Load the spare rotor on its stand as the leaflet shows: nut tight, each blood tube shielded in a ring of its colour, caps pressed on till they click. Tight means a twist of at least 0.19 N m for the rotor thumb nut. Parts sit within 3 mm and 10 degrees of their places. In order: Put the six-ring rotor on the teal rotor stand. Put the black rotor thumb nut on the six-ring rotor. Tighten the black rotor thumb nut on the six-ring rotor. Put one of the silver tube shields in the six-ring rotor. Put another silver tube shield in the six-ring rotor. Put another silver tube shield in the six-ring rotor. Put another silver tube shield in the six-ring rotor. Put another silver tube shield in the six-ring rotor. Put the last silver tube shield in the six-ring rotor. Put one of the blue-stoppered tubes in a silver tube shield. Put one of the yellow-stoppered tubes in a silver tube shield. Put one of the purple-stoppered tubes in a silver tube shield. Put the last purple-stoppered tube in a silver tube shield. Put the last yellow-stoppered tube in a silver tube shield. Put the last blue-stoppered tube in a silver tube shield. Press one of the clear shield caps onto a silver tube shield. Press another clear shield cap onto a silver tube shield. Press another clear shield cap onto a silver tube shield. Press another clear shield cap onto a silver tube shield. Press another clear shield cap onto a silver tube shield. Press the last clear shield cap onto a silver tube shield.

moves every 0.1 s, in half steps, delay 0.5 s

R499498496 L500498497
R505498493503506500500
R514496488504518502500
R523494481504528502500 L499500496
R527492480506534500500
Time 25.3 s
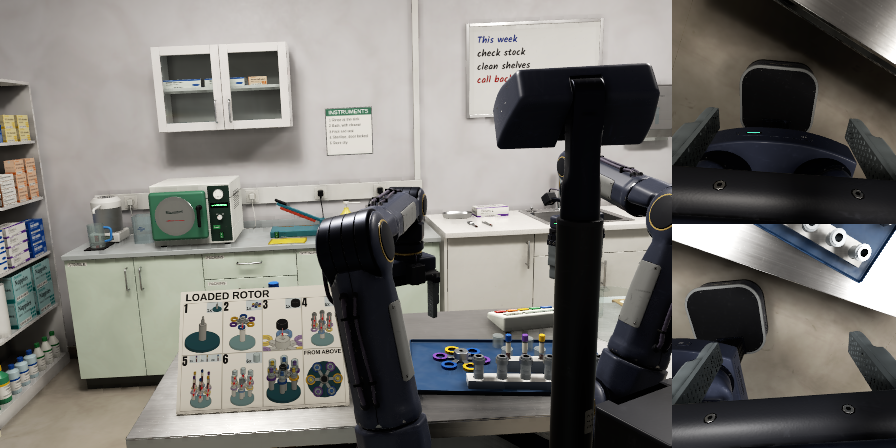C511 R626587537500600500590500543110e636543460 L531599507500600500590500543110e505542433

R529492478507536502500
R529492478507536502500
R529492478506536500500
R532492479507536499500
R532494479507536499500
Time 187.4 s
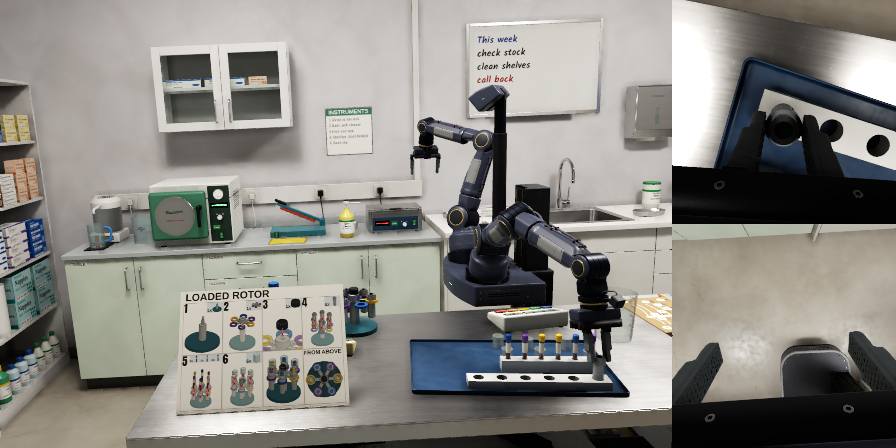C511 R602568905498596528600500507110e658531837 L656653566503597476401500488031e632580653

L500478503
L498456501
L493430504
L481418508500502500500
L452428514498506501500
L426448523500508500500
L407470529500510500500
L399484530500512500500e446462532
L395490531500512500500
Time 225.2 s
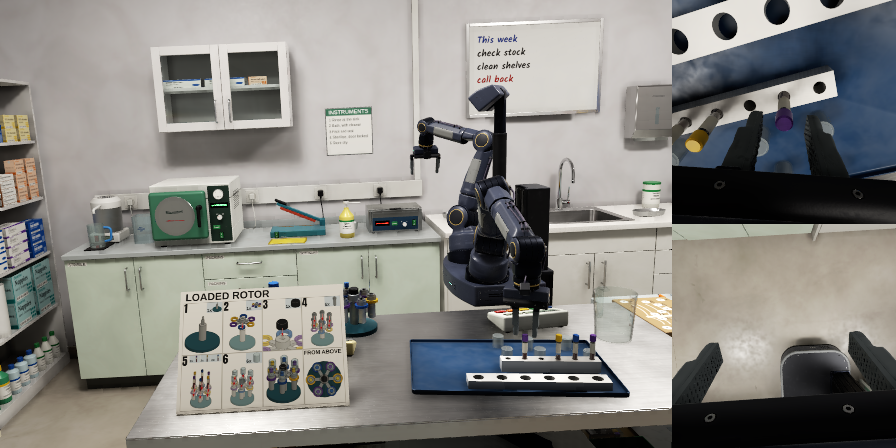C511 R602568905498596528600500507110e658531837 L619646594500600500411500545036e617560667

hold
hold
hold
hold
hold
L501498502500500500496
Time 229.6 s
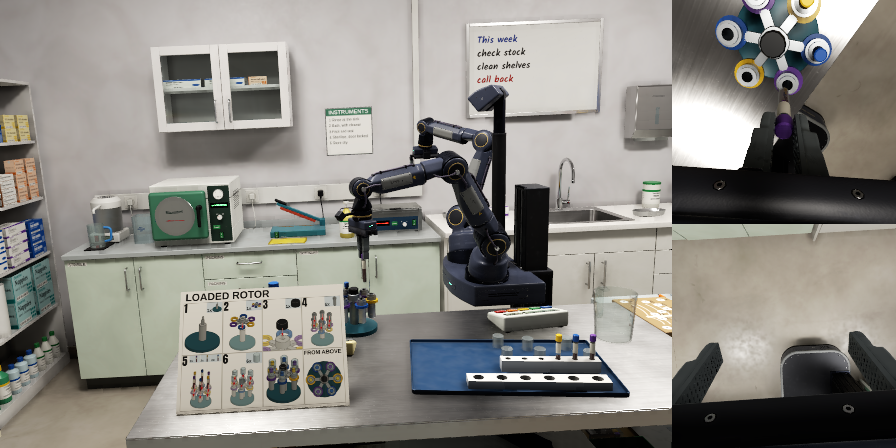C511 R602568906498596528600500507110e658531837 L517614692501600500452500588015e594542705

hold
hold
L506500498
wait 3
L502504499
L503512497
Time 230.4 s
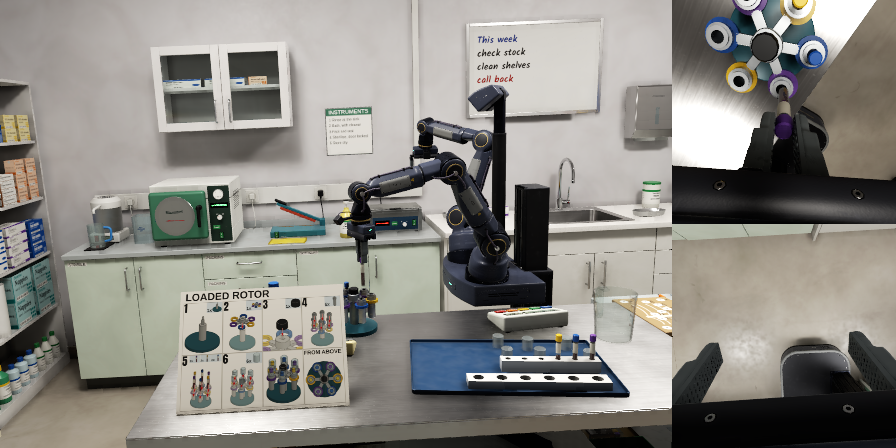C511 R602568905498596528600500507110e658531837 L517617693500600500452500588015e592543705

L503518497
L503520500
L503532500
L503542500
L503548500
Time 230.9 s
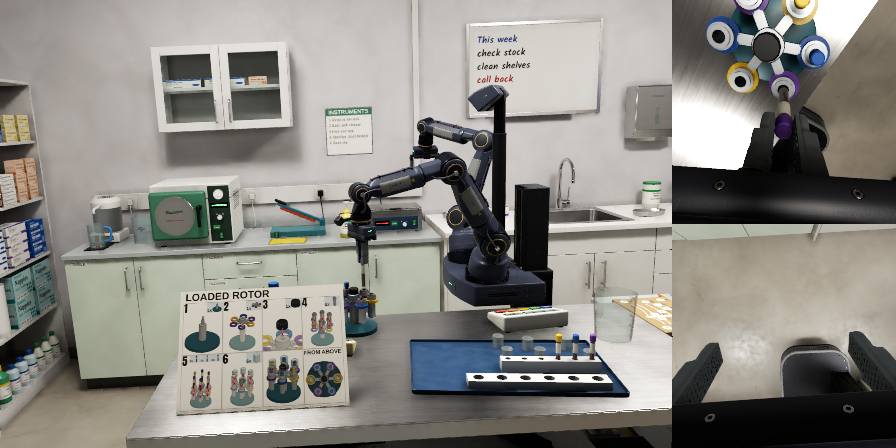C511 R602568906498596528600500507110e658531837 L517618692501600500452500588015e592543705

L503548500
L503546500
L503538500
L503526500
L503518500
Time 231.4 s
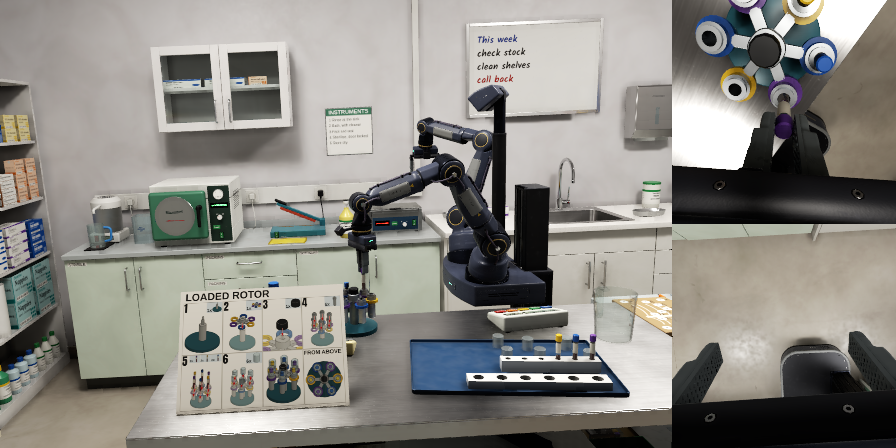C511 R602568905498596528600500507110e658531837 L517627692501600500452500588015e591545704

hold
L502502499
hold
hold
L501500502498500501515
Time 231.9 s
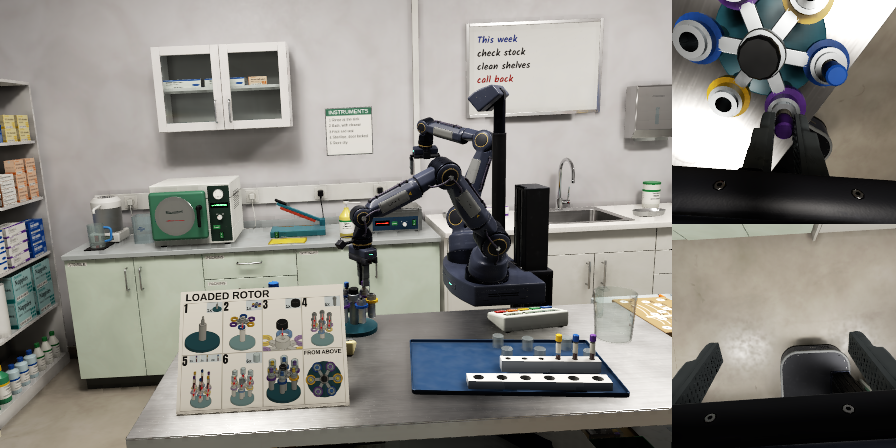C511 R602568905498596528600500507110e658531837 L517638692501600500452500588015e588547704

hold
hold
hold
hold
hold
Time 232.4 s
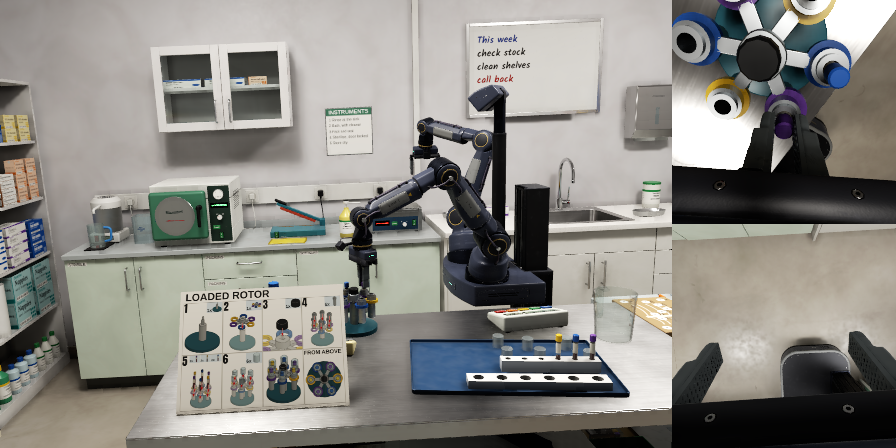C511 R602568906498596528600500507110e658531837 L517638692501600500452500588015e587547704

L503494500
L502478499
L503456497
L515436493500498500500
L528428484500494500506
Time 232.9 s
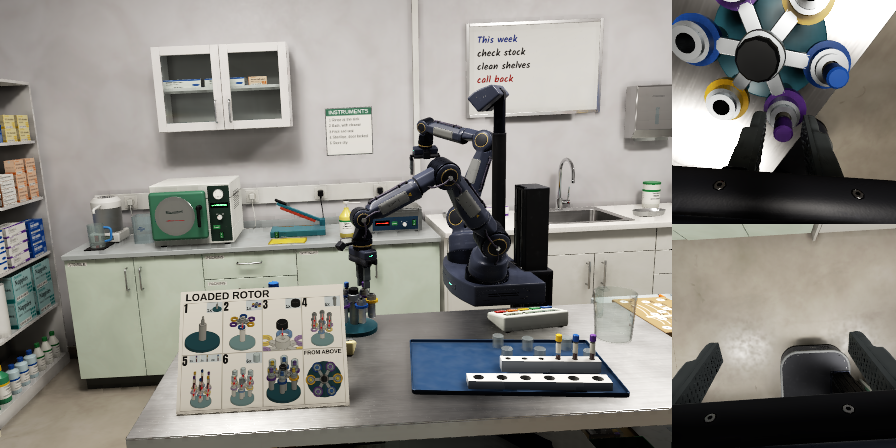C511 R602568905498596528600500507110e658531837 L517639692500600500452500588030e587547704

L551446465501488502500
L574474448500484503500
L588494439498480501500
L592502438498480501500
L592504436498480501500
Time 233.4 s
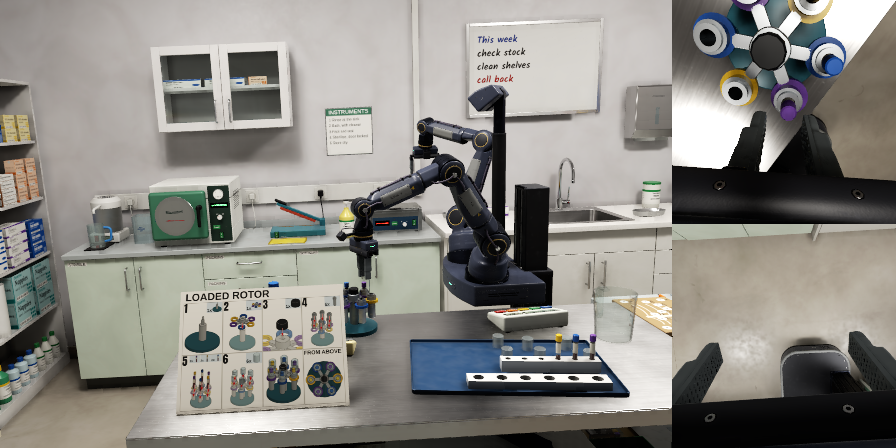C511 R602568906498596528600500507110e658531837 L519628691500600500451500587030e591545704

L593504437500478500500
L593504437500478500500
L595504436498478501500
L591504437497480500500
L592506436497478500500
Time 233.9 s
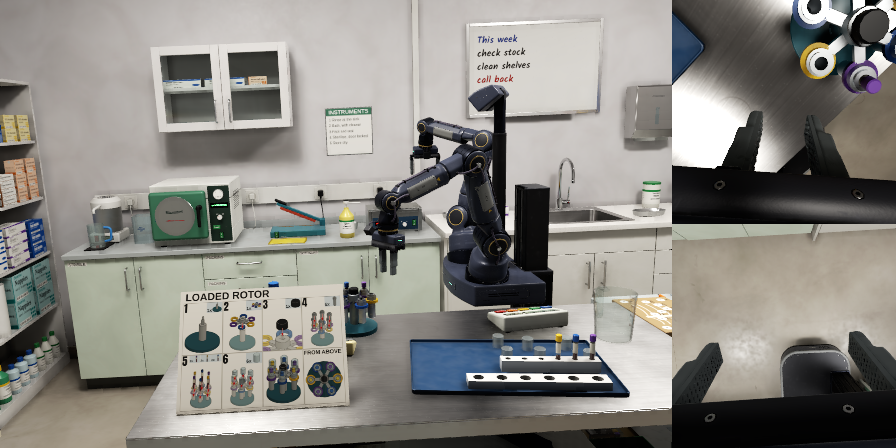C511 R602568905498596528600500507110e658531837 L537624678498600499439500579036e608537701

L591506437498480501500
L593504437498480501500
L593504437497478500500
L595506436497478500500
L592506436498480501500
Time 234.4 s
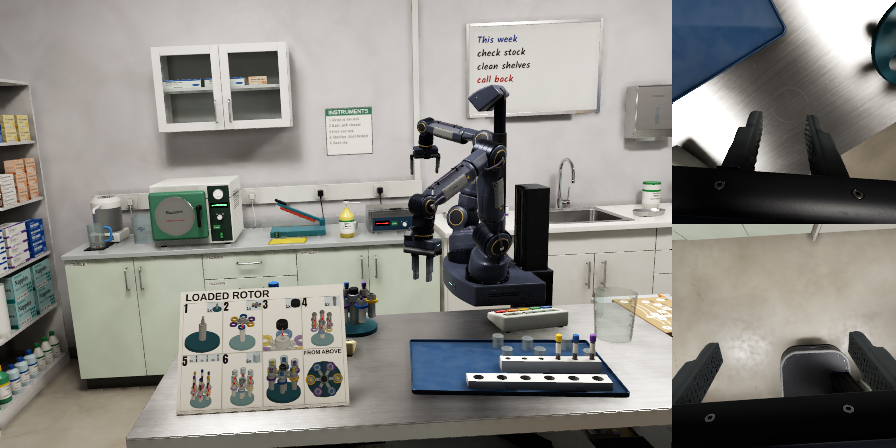C511 R602568905498596528600500507110e658531837 L564625659498600497423500564036e623534700

L592504436498480501500
L592504436497478500500
L592506438497478500500
L595506436497478500500
L591504437497480500500
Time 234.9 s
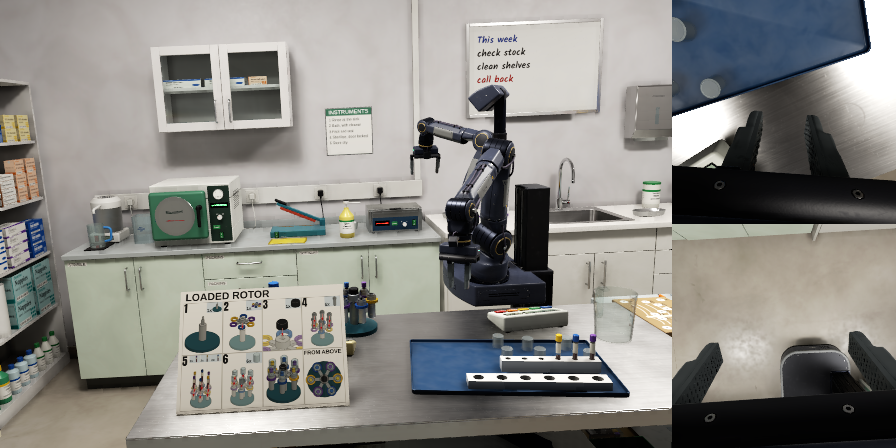C511 R602568905498596528600500507110e658531837 L586627643497600496413500549036e631533700

L591504437497480500500
L593506437497478500500
L593506437497478500500
L595504436497478500500
L592504436497478500500
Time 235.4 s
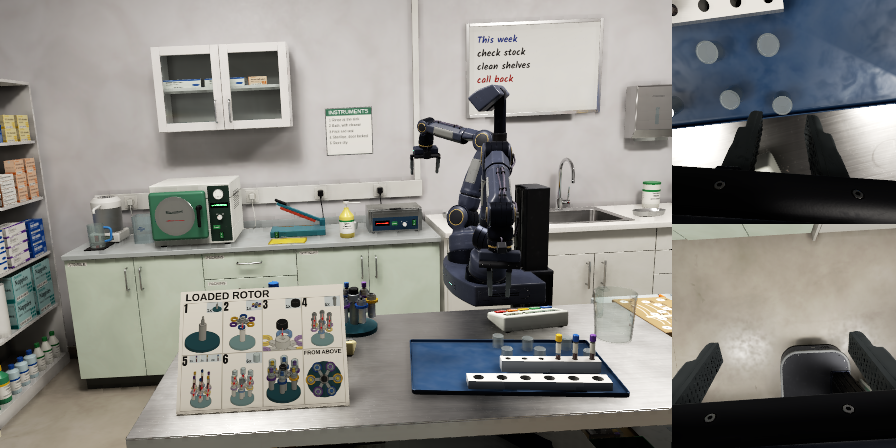C511 R602568905498596528600500507110e658531837 L613629624498600493404500529036e628534697

L591506437497480500500
L590506440497480500500
L587506442497480500500
L572514452497484500500
L551524465497488500500
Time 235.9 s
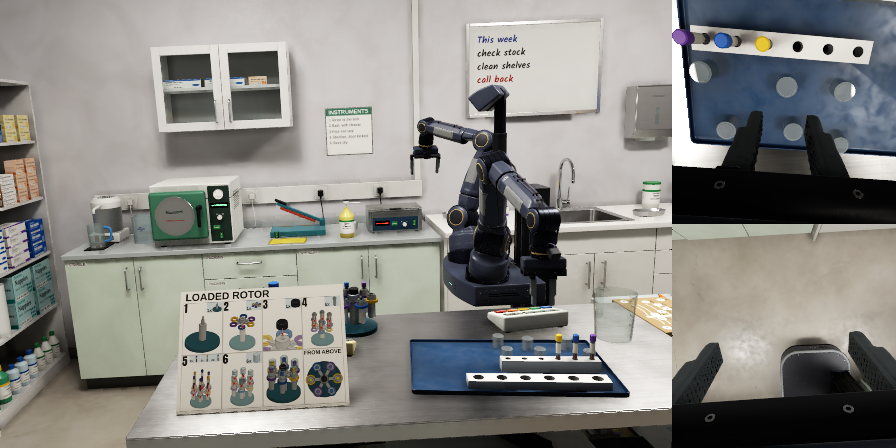C511 R602568905498596527600500507110e658531837 L638630606499600491400500510036e623542684

L530528480499492498500
L512526493
L503516500
L500504503
hold
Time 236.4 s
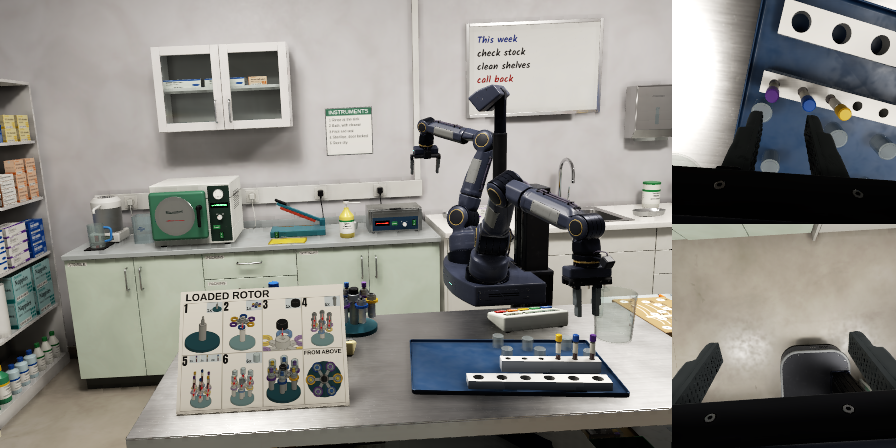C511 R602568905498596528600500507110e658531837 L660634590500599490400500493036e627557667

hold
hold
hold
L497498503
L495498504
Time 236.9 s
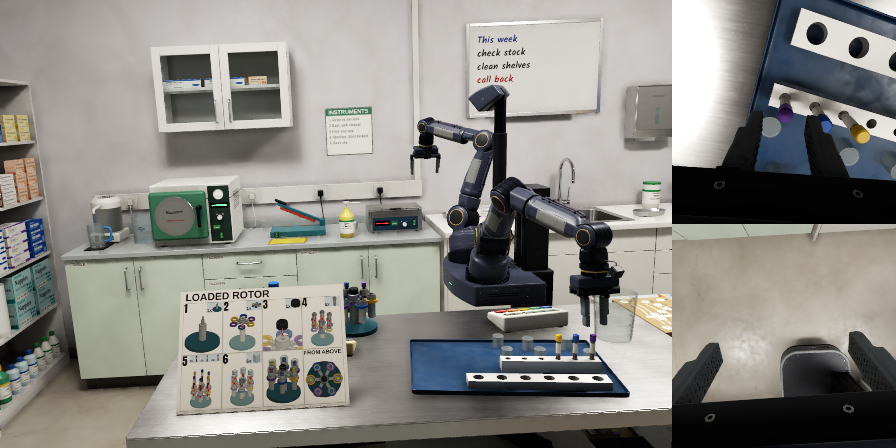C511 R602568905498596528600500507110e658531837 L663638588501599490400500490036e629562663

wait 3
L501510502
L501526502
L500536503
L500538503
L500532503
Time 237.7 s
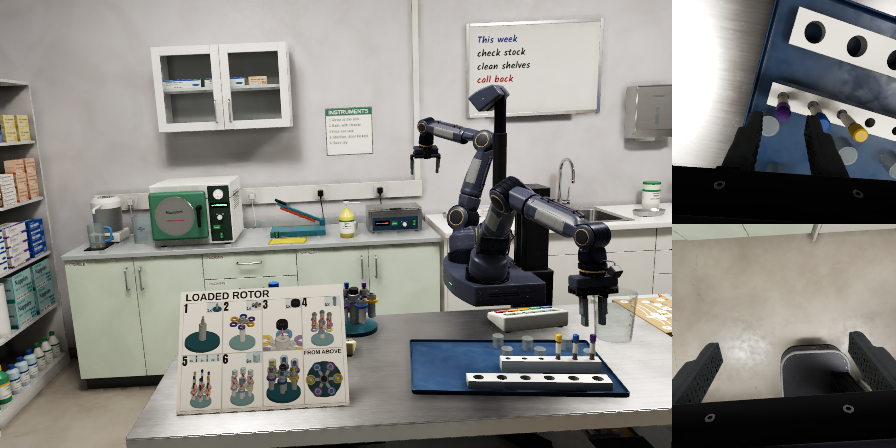C511 R602568905498596528600500507110e658531837 L662638589501599490400500490036e629562663

L500522503
L500510503
hold
hold
L500498503500500500475
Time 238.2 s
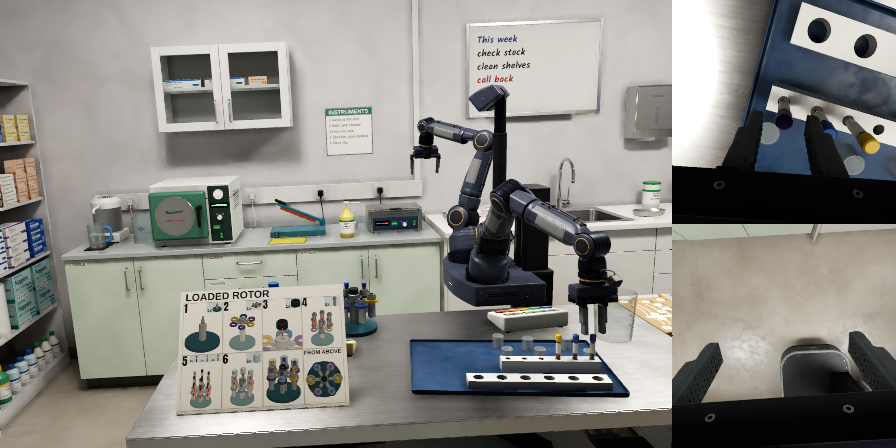C511 R602568905498596528600500507110e658531837 L662645589501599490400500490036e628564662

hold
hold
hold
hold
hold
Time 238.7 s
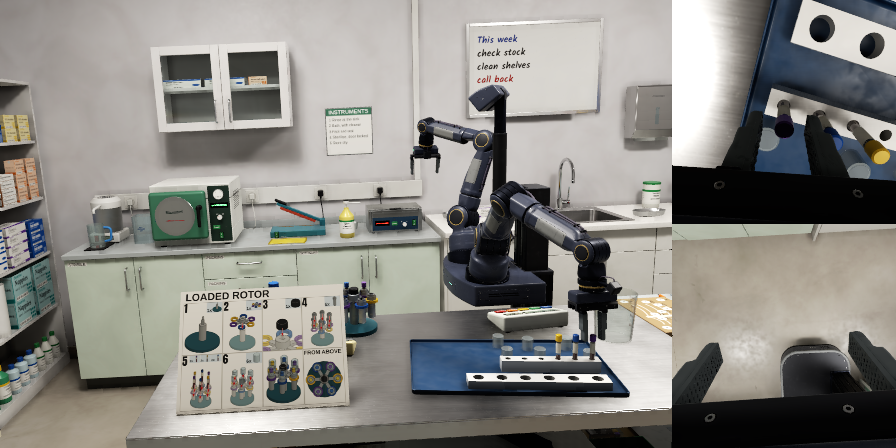C511 R602568905498596528600500507110e658531837 L662649589501599490400500490036e628565661

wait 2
L501476502
L501452502
L498422504
L491402508
L476398518500504500500
L456404532500508500500
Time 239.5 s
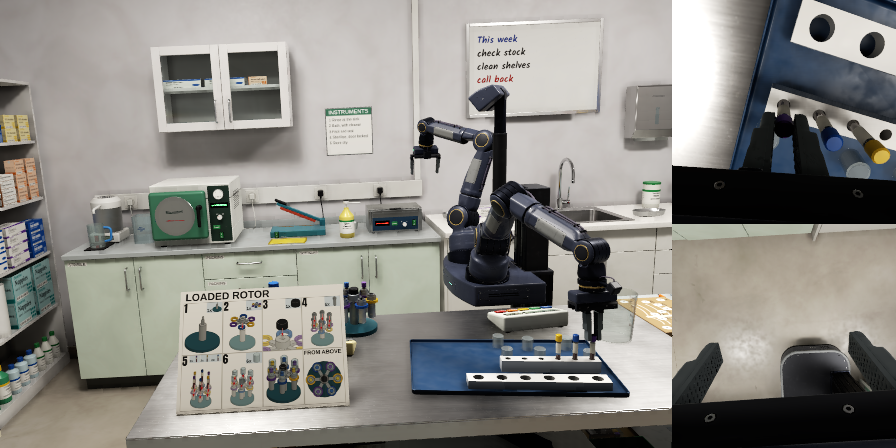C511 R602568905498596528600500507110e658531837 L662649589501599490400500490015e628565661

L436430548501512502500
L421452558501514502500
L411474565500514500500
L409488566500516500500
L408494567500516500500
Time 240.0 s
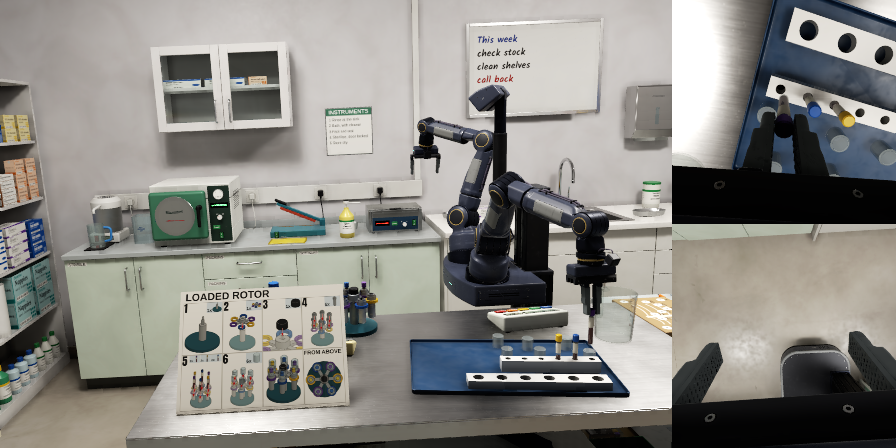C511 R602568905498596528600500507110e658531837 L660628590501599489400500491015e628557667

L408494567501516502500
L408494564503516500500
L405492564502516499500
L404492565500516500500
L405494561501516502500
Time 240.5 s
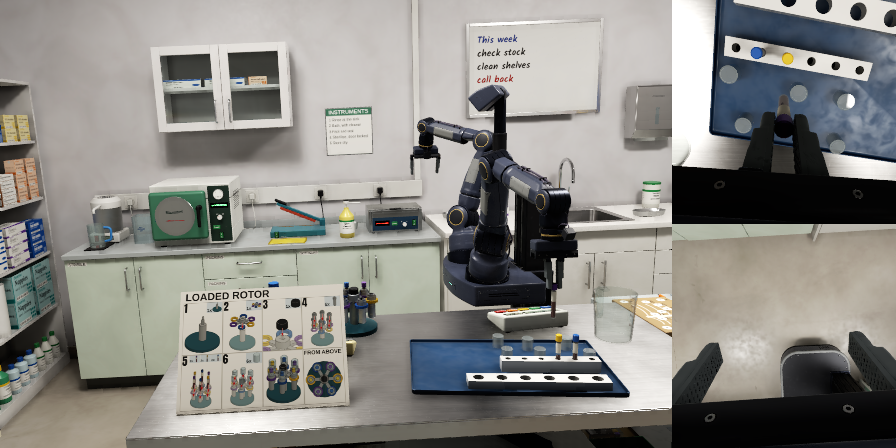C511 R602568905498596528600500507110e658531837 L639617605500599489400500504015e625540687

L401494560501516502500
L403494555500514500500
L402494554500516500500
L403494553501516502500
L399494551501516502500
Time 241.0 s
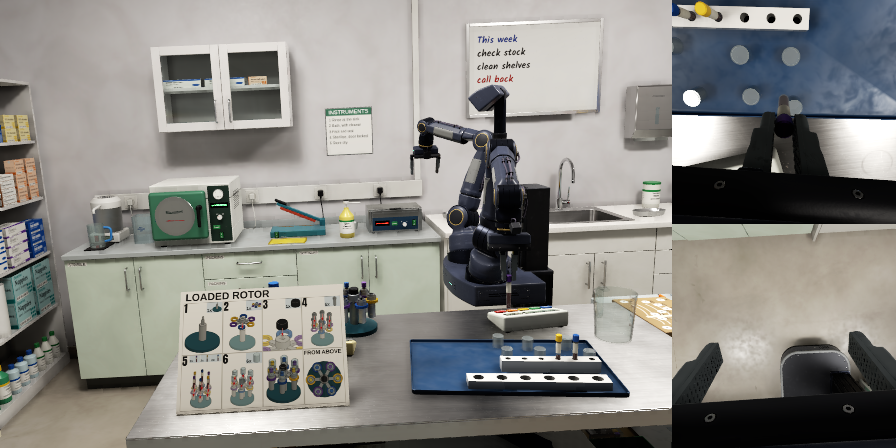C511 R602568905498596528600500507110e658531837 L614616623499599489402501519015e634532701

L397494548500516500500
L395494546500516500500
L397494542501516502500
L397494539501516502500
L394494539500516500500
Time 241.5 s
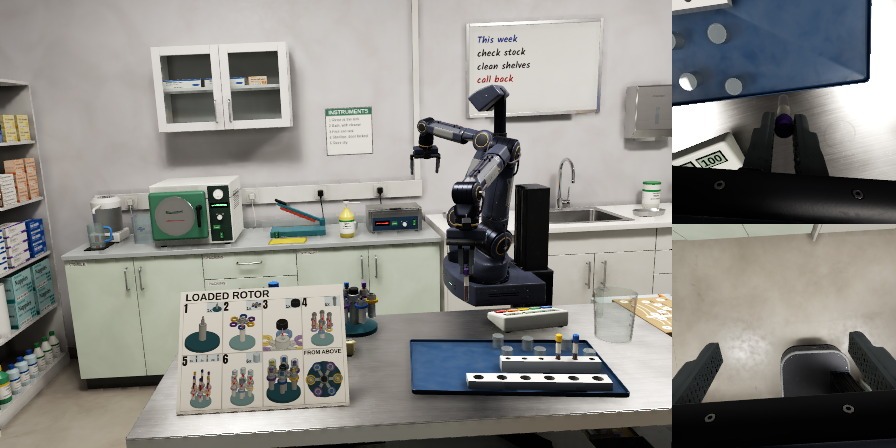C511 R602568905498596528600500507110e658531837 L588614638497599490406500533015e635532702

L393494538500516500500
L392492536498516501500
L392492533500516503500
L395494531501516502500
L392494533500516500500
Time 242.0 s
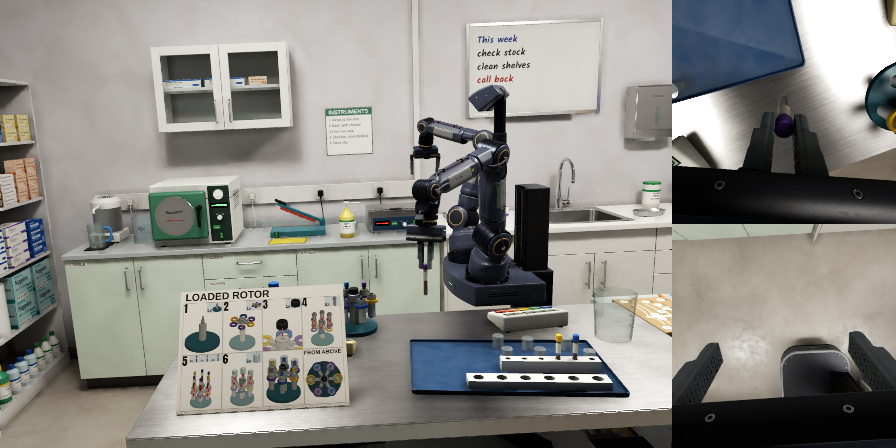C511 R602568905498596528600500507110e658531837 L560613650495599491412500547015e624534699

L392494533498516501500
L396494532498516501500
L402496530500514500500
L423510523501512502500
L440526519500510503500
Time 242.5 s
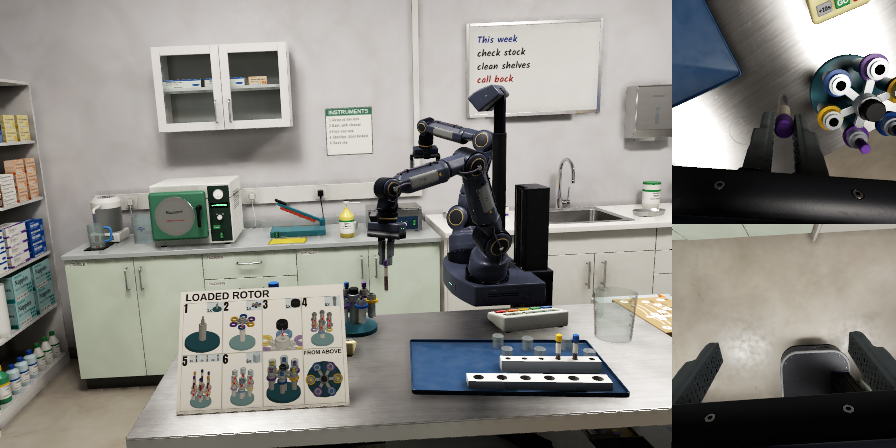C511 R602568905498596528600500507110e658531837 L533611659494599492419500558015e604540698

L471530509
L490526503
L500514500
hold
L503500500
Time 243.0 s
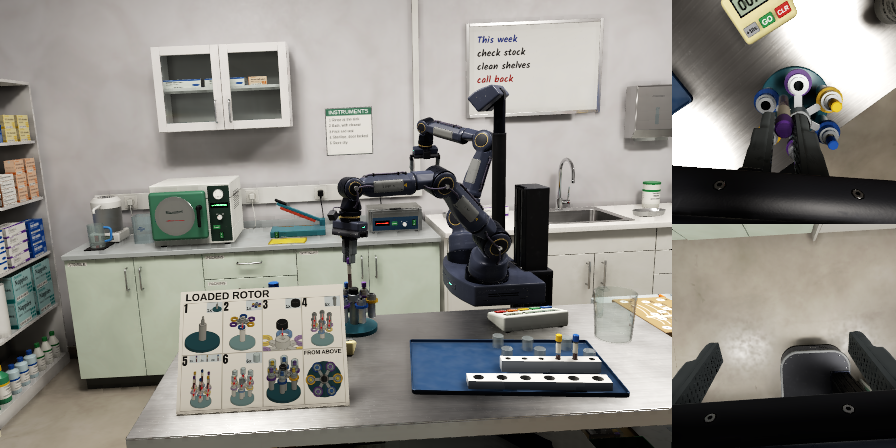C511 R602568905498596528600500507110e658531837 L505611667494600493427501569015e581555700

hold
hold
L504504499
L504512499
L504518499
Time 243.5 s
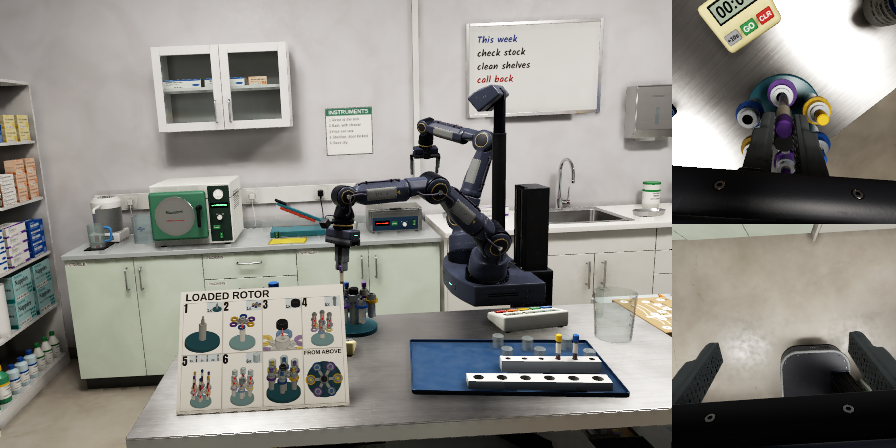C511 R602568905498596528600500507110e658531837 L499617669492599492430500571015e577558700

L503520500
L503530500
L503542500
L503550500
L503548500
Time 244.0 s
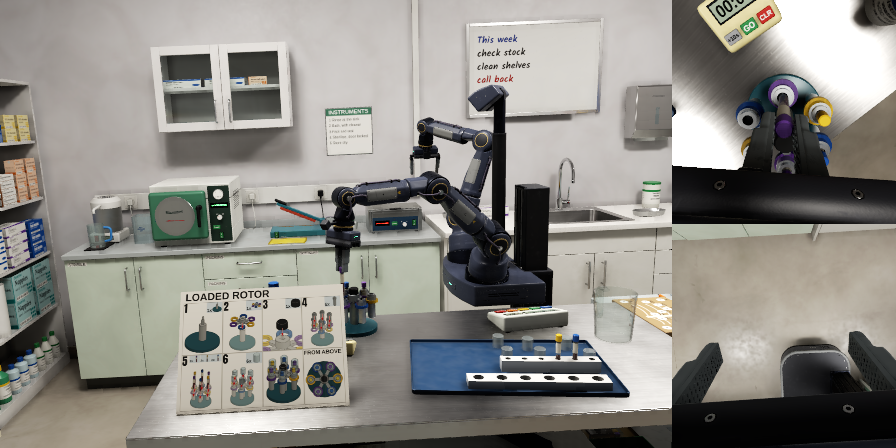C511 R602568905498596528600500507110e658531837 L499618669492599492430500571015e578558700

L503546500
L503540500
L501530502
L501518502
L503508500
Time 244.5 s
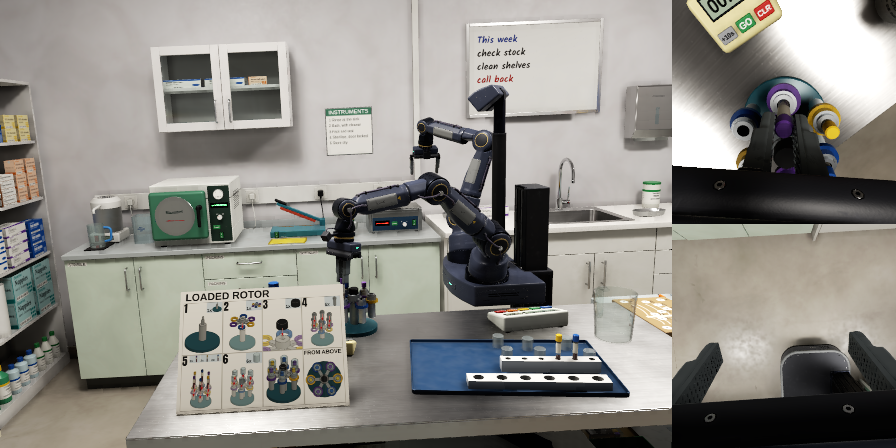C511 R602568905498596528600500507110e658531837 L499628669493599492430500571015e577559699

hold
hold
hold
L502500499500500500515
hold
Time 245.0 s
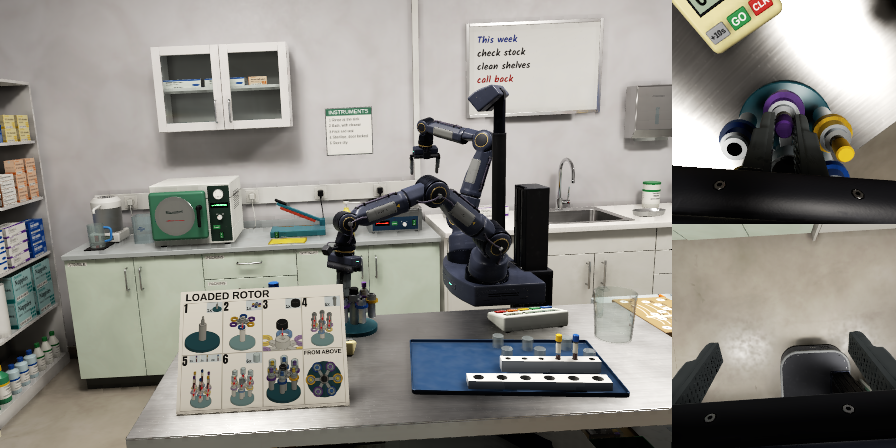C511 R602568905498596528600500507110e658531837 L499638669492599492430500571015e576561698

hold
hold
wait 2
L501486502
L501468502
L509446498
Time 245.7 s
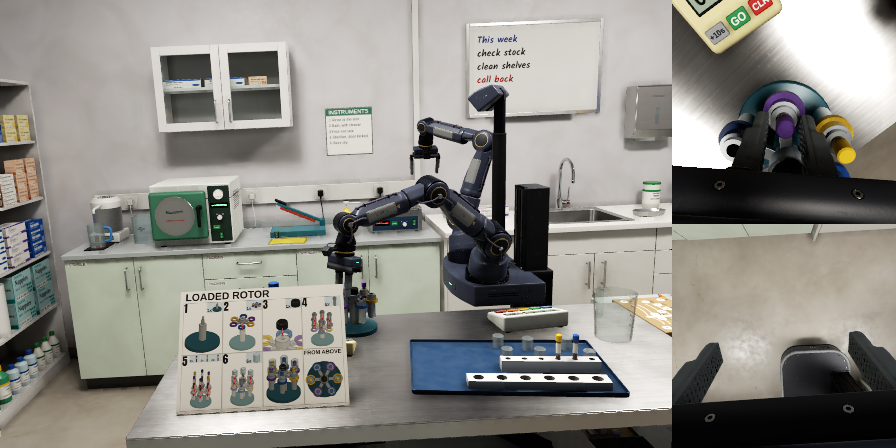C511 R602568905498596528600500507110e658531837 L499638669492599493430500571026e576561698

L519430492
L540434479502500499506
L567460467
L585484455
L594496450502498499500
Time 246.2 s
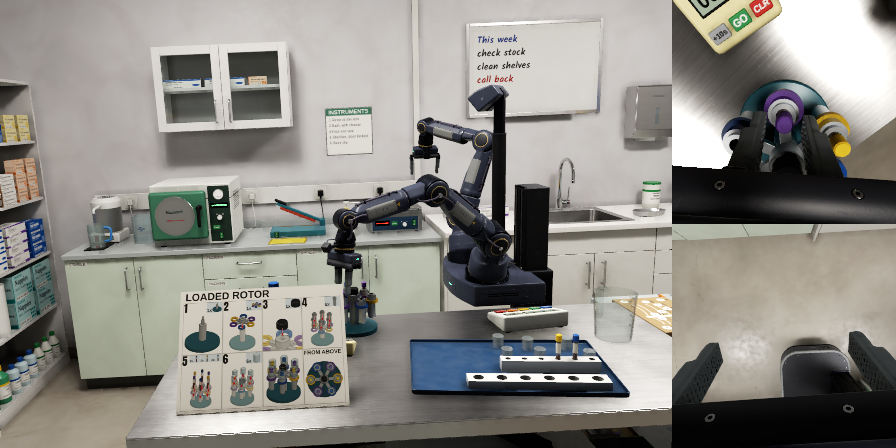C511 R602568905498596528600500507110e658531837 L500634669492599493430500571030e576560698

L598504449
L600506448500500497500
L598504449502500496500
L598504449
L598506449502498499500
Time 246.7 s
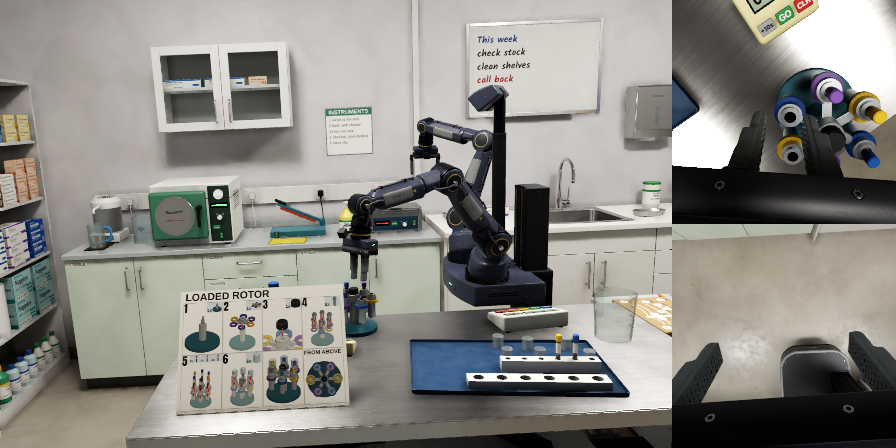C511 R602568905498596528600500507110e658531837 L515623660493600493430500571032e588551696

L599506450502498499500
L597504450
L598504449502500499500
L598504449
L600506448500498497500
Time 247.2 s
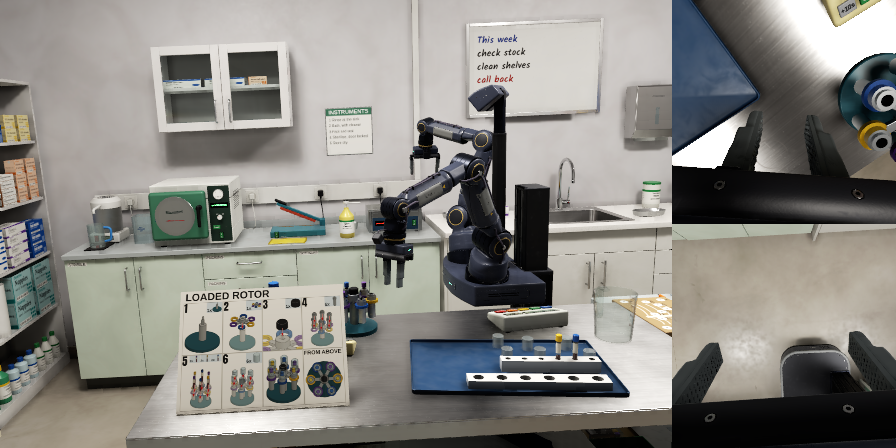C511 R602568905498596528600500507110e658531837 L540625646495600495429500570036e604543692

L597504450500498497500
L598506449503498497500
L595504451
L597506450
L598504449500500497500
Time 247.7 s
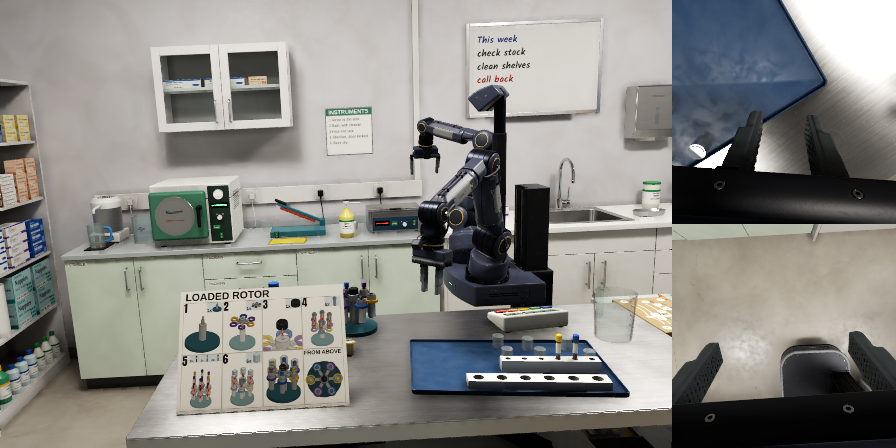C511 R602568905498596528600500507110e658531837 L566627632495600496429500570036e616540690

L595504449
L598506449502498499500
L598506449502498499500
L595506451
L597506450500500497500
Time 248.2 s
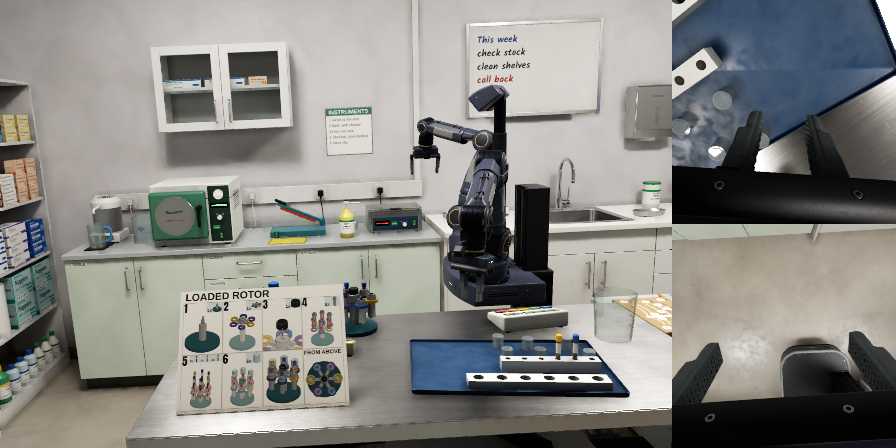C511 R602568905498596528600500507110e658531837 L592629618497600497428500569036e621540687

L597504450
L595504449502498499500
L582510457502498499500
L568522466
L544528478
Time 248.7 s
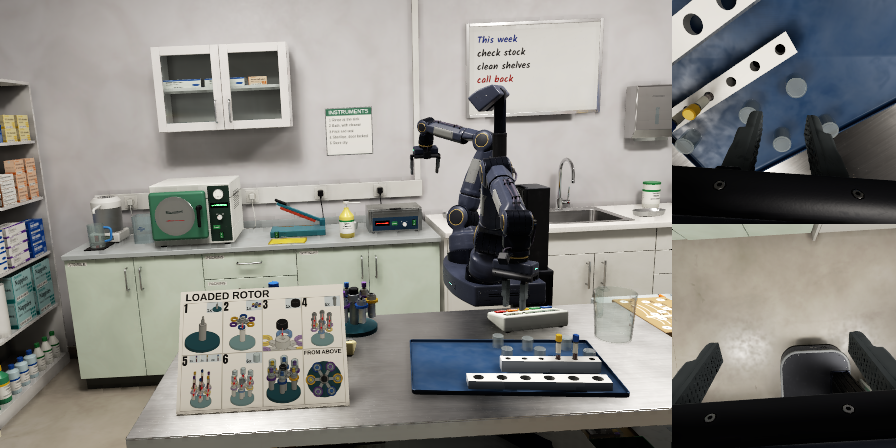C511 R602568905498596528600500507110e658531837 L618630604498600499427500569036e623546679

L521530490
L504520499
L500510503
hold
hold
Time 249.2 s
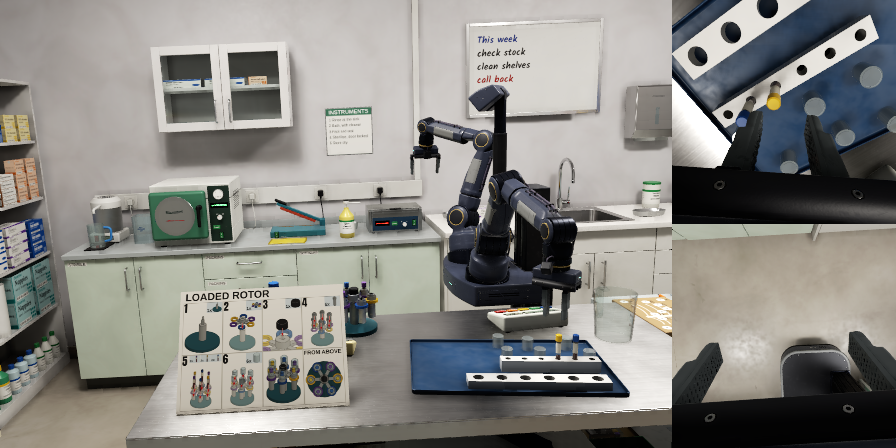C511 R602568905498596528600500507110e658531837 L640634592499600500427499568036e628556668

hold
L500510503
L500526503
L500536503
L501536502
L501530502
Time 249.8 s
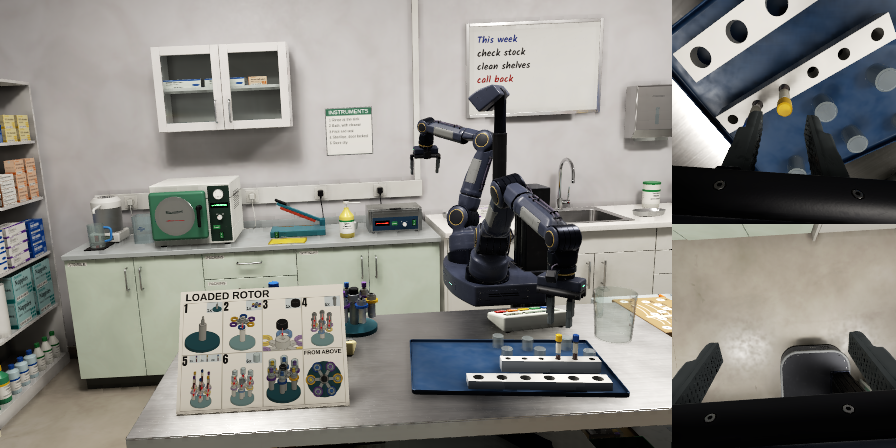C511 R602568905498596528600500507110e658531837 L641638591500600500427500568036e629559666

L500522503
L500510503
hold
hold
L501498502500500500475
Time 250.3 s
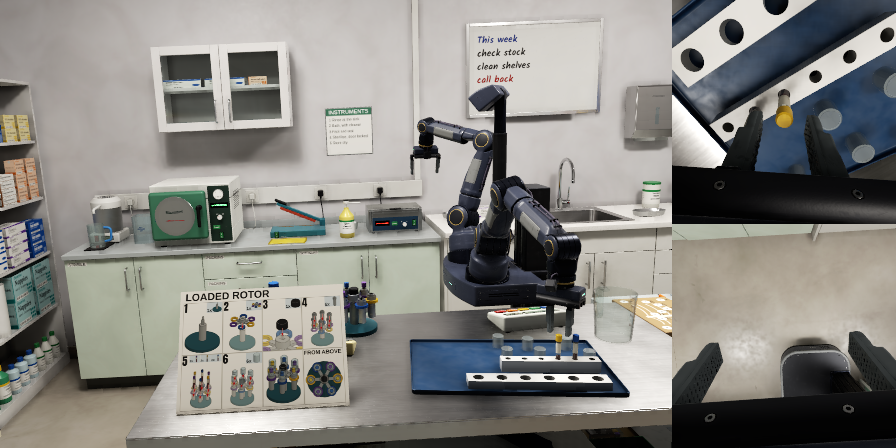C511 R602568905498596528600500507110e658531837 L641645591500600500427500568036e629561664

hold
hold
hold
hold
hold
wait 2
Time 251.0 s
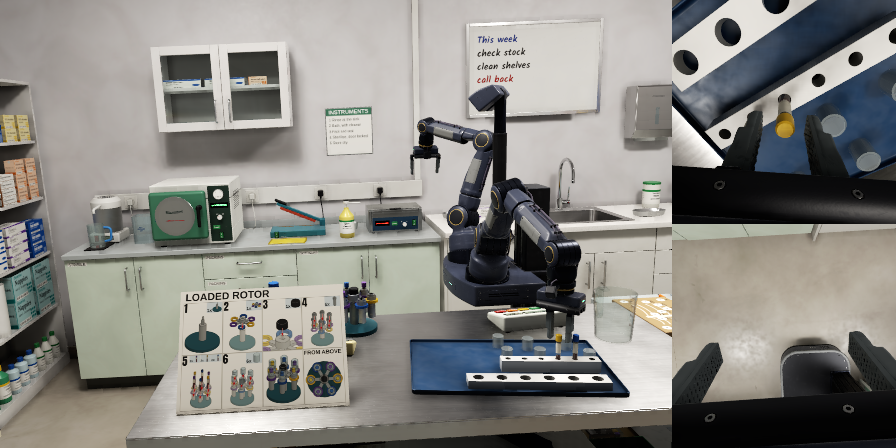C511 R602568905498596528600500507110e658531837 L641649591500600500427500568036e629562663

L498478501
L498454501
L497424505
L489410512
L468416527500502500500
L444436542
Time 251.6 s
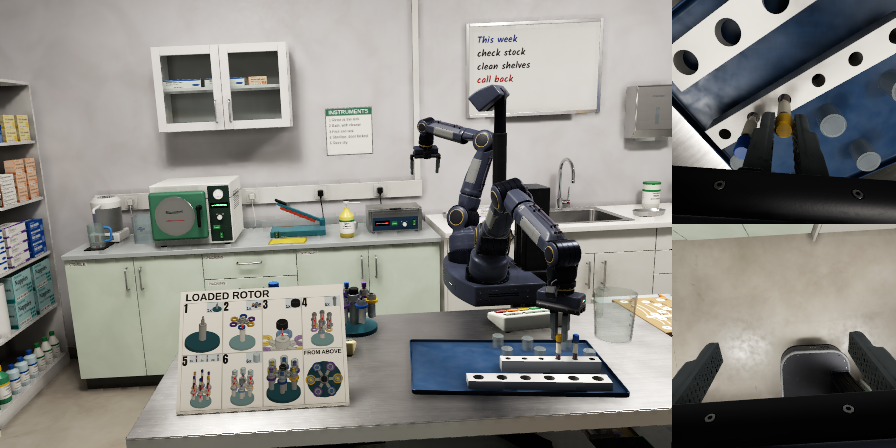C511 R602568905498596528600500507110e658531837 L641649591500600500427500568015e629562663

L423460557500504500500
L415478564502504499500
L412486566502504499500
L410486568500506500500
L410486568
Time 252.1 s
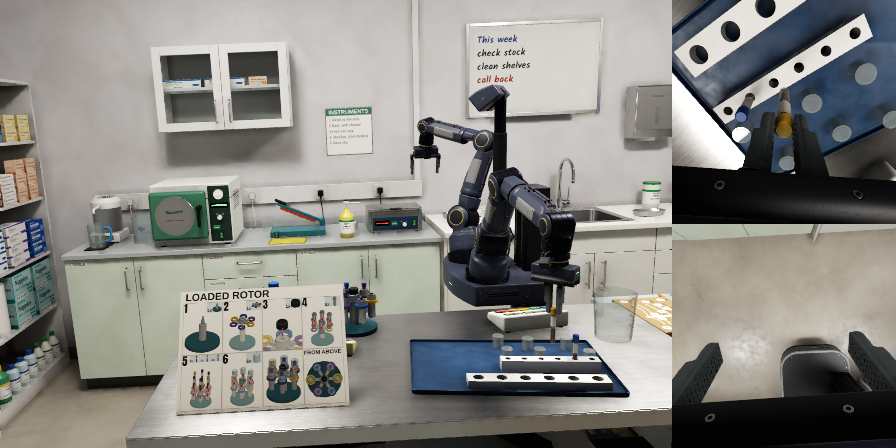C511 R602568905498596528600500507110e658531837 L636629595500600500427500569015e628554669

L410486568501504502500
L412488566501506502500
L410486568
L413486565500504500500
L412486566500506500500
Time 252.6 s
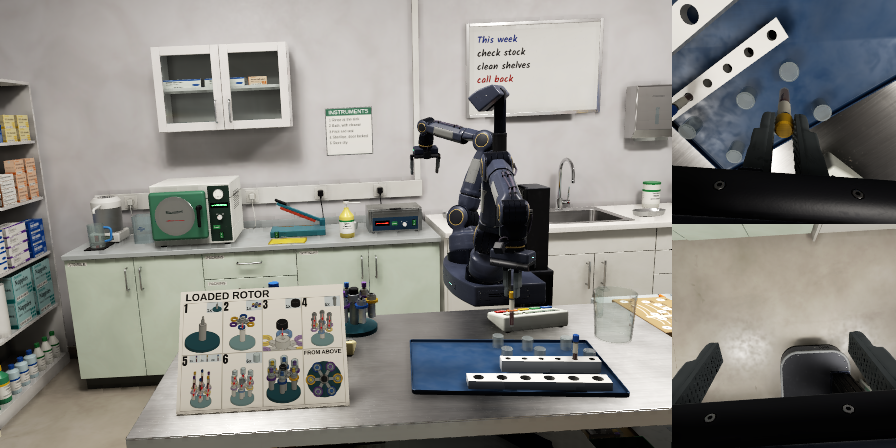C511 R602568905498596528600500507110e658531837 L613624612500600499430501572015e625542684

L413488565
L410486568501504502500
L410486568501506502500
L413486565
L412486566500504500500
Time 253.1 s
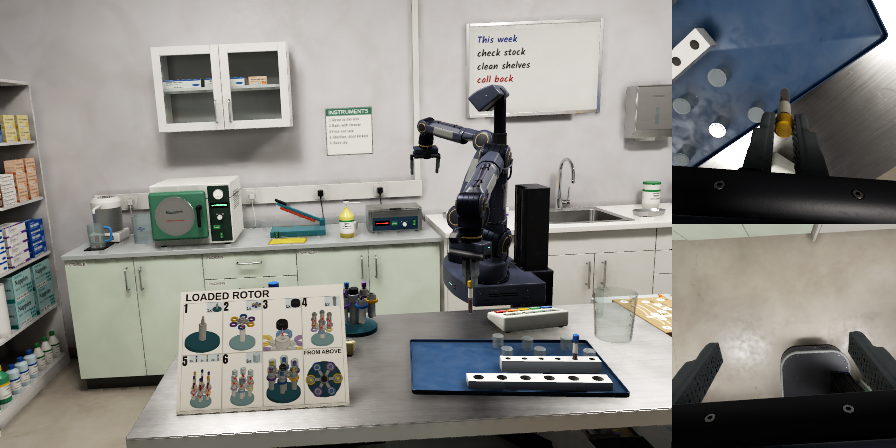C511 R602568905498596528600500507110e658531837 L589620630500600499433501574015e626536693

L411488565500506500500
L410488568
L413488565500504500500
L413486565501506502500
L415486564501506502500
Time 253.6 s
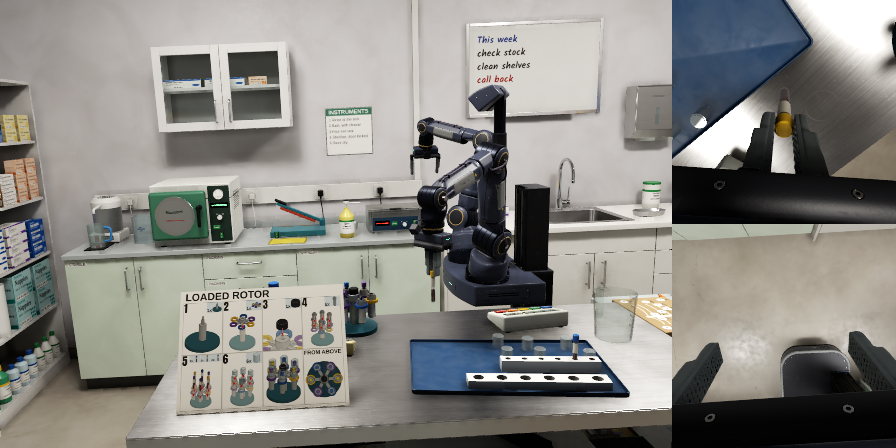C511 R602568905498596528600500507110e658531837 L568617646500600500436500577015e624535696

L415488564
L420490560500504500500
L433500551
L451514538
L474524522501502502500
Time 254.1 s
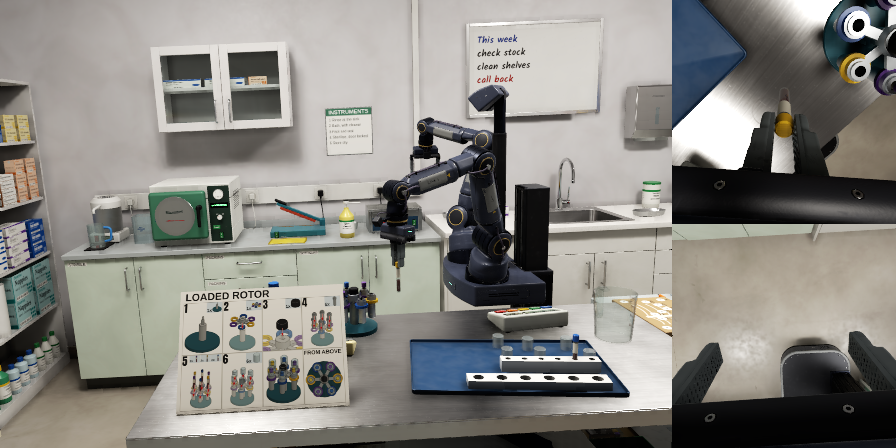C511 R602568905498596528600500507110e658531837 L541614665500600500440500580015e613538696

L489526509
L501516502
hold
L503498500
hold
